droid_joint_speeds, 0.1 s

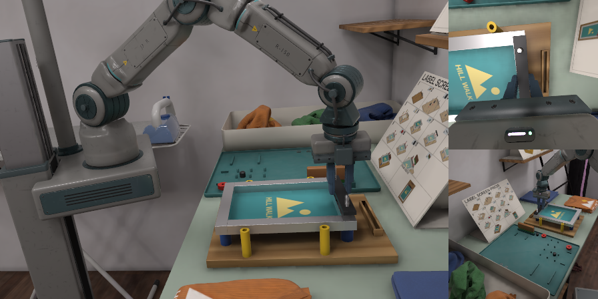R joints 38 50 -4 78 12 54 62, 538 -375 897, 4 10 -99, 94 -34 1, 23. Torso joints 542. Base. Camera 149 -1045 1256, 20 93 -32, 96 -24 -10

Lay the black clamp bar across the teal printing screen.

[0.00, -0.02, 0.00, 0.03, 0.00, -0.02, -0.01, 1.00, 0.000, 0.000, 0.000, 0.00]
